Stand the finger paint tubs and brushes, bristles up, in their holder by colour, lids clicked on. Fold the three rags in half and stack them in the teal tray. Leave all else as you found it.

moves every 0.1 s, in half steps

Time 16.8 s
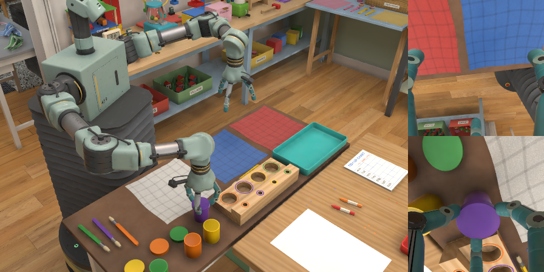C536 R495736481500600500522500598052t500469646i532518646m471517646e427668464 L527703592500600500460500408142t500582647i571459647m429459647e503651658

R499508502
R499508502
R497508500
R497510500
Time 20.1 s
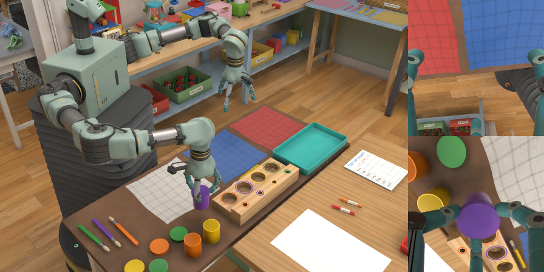C536 R495723481500600500522500598051t500469646i531519646m471517646e426660464 L527703592500600500460500408142t500582647i571459647m429459647e503651658

B502503500
B502504500
Ri469482485m531486485 B503505500
B504507500
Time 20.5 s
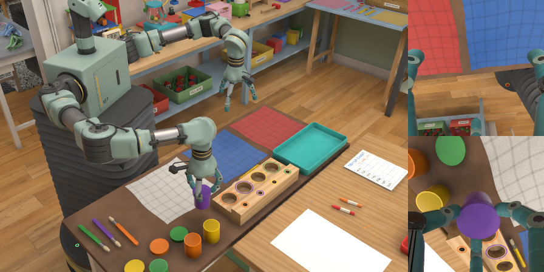C536 R496723481500600500522500598051t500469646i531519646m471517646e427660465 L528703593500600500460500408142t500582647i571459647m429459647e504651659

B504508500
B504508500
B505509500
B506510500
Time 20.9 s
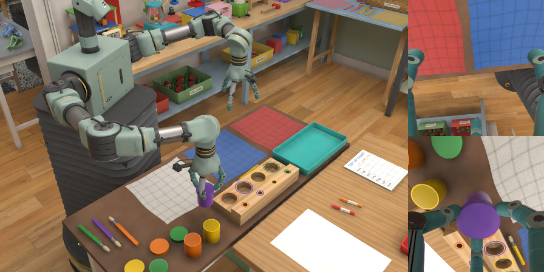C536 R499723484500600500522500598051t500469646i532518646m472518646e430660467 L531703595500600500460500408142t500582647i571459647m429459647e507651661

B506510500
B505510501
B505510501
B505509500
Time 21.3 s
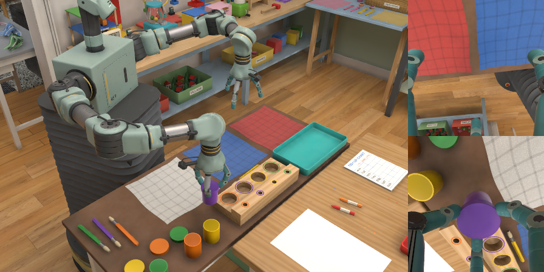C536 R503723487500600500522500598051t500469646i532518646m472518646e434660470 L535703598500600500460500408142t500582647i571459647m429459647e511651664

B505508500
B505508500
Rt501522491i467483485m530484485 B504507500
B503506500
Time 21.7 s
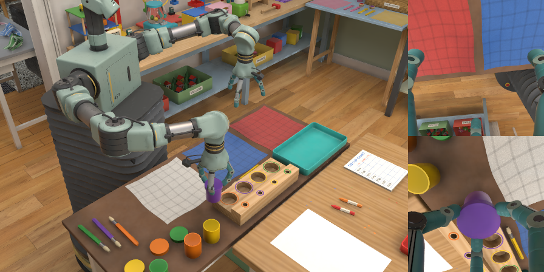C536 R506723489500600500522500598051t500469646i532518646m472518646e437660472 L538703600500600500460500408142t500582647i571459647m429459647e514651666

B502504500
B502503500
hold
B501501500
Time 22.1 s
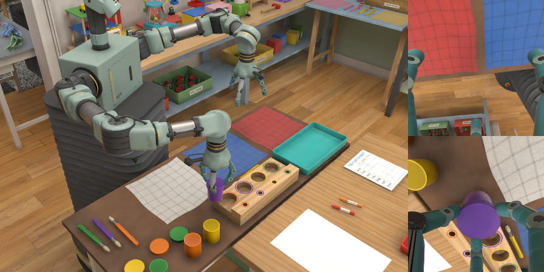C536 R507723490500600500522500598051t500469646i532519646m471518646e438660473 L539703601500600500460500408142t500582647i571459647m429459647e515651667

B501501500
B501503500
B502504500
B503505500
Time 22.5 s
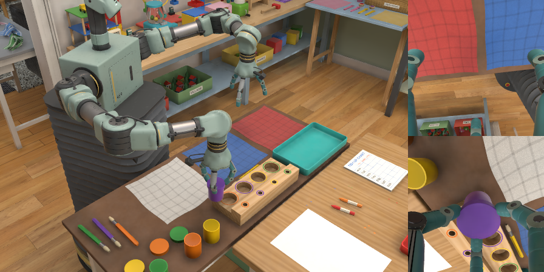C536 R508723490500600500522500598051t500469646i532519646m471518646e439660474 L540703602500600500460500408142t500582647i571459647m429459647e516651668

B504506500
B504508500
B505508500
B505509500
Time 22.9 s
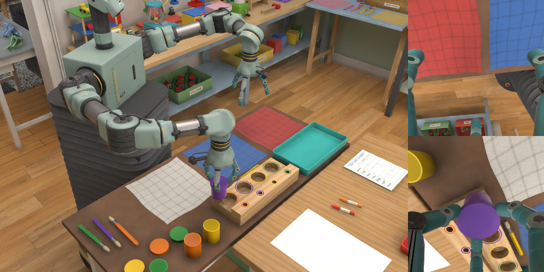C536 R510723492500600500522500598051t500469646i532519646m471518646e442660476 L542703603500600500460500408142t500582647i571459647m429459647e518651670

B505509500
B505510500
B506510501
B506510501
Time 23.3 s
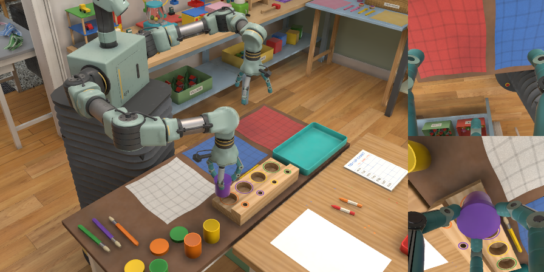C536 R513723495500600500522500598051t500469646i532519646m471518646e445660478 L546703606500600500460500408142t500582647i571459647m429459647e522651673

B505509500
B505509500
B505509500
B504508500
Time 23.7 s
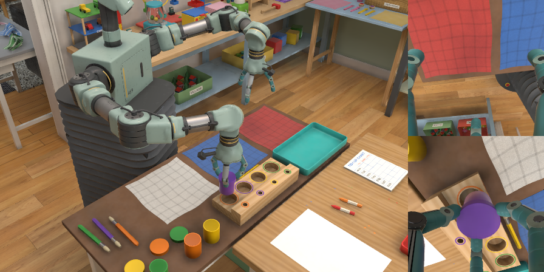C536 R517723497500600500522500598051t500469646i532519646m471518646e449660481 L549703609500600500460500408142t500582647i571459647m429459647e525651675

B503506500
B503505500
B503504500
B502503500
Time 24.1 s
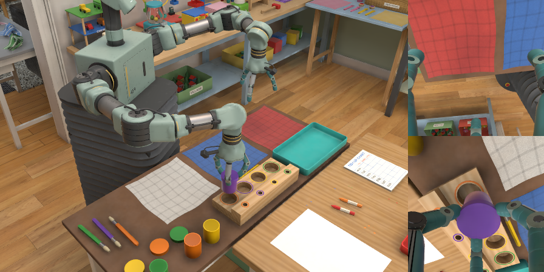C536 R519723499500600500522500598051t500469646i532519646m471518646e451660482 L552703611500600500460500408142t500582647i571459647m429459647e527651677

hold
hold
Rt501522491i467483484m529484485 B501502500
B502503500
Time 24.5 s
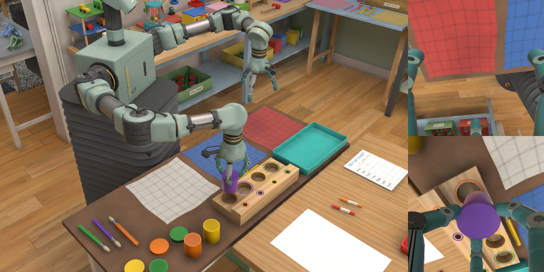C536 R520723500500600500522500598051t500469646i532519646m471518646e451660483 L552703611500600500460500408142t500582647i571459647m429459647e528651677

B502505500
B503505500
B504507500
B505508500
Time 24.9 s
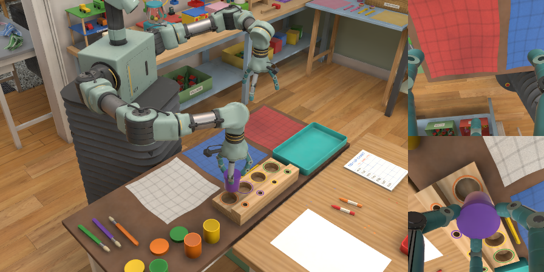C536 R522723501500600500522500598051t500469646i531519646m471517646e453660484 L554703613500600500460500408142t500582647i571459647m429459647e530651679

B505509500
B505509500
B505509500
B505510500
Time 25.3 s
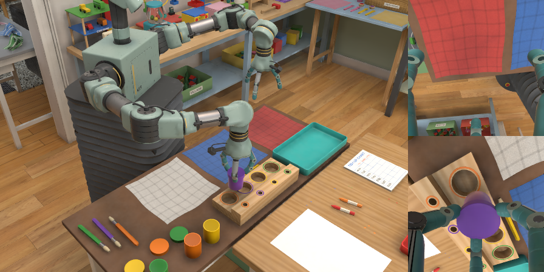C536 R525723504500600500522500598051t500469646i531519646m471517646e457660487 L558703615500600500460500408142t500582647i571459647m429459647e533651681

B506510500
B506510500
B505509500
B504508500
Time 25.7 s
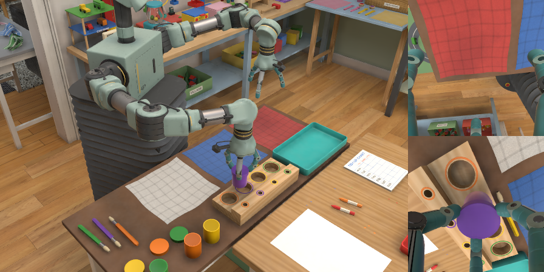C536 R529723506500600500522500598051t500469646i531519646m471517646e460660489 L561703618500600500460500408142t500582647i571459647m429459647e536651684

B504507501
B504507501
B504506501
B503505500
